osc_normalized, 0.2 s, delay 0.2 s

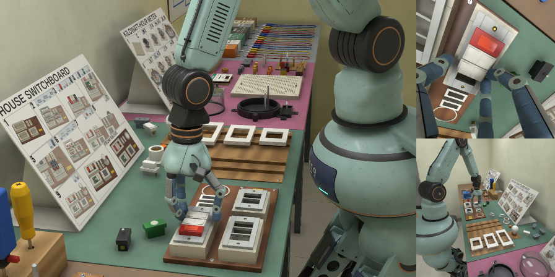R 409 145 58, 7 5 -100, 91 -42 4, 38, tips 0 -61 146, 8 4 148, -8 5 146. Base. Camera 548 1079 611, -18 -90 -39, -98 21 -3

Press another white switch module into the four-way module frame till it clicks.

[0.008, -0.003, 0.036, 0.000, 0.000, 0.000, 0.47, 0.000, 0.000, 0.000, 0.004, 0.015, -0.010, -0.013, 0.016, 0.012, 0.000, 0.000, 0.000]
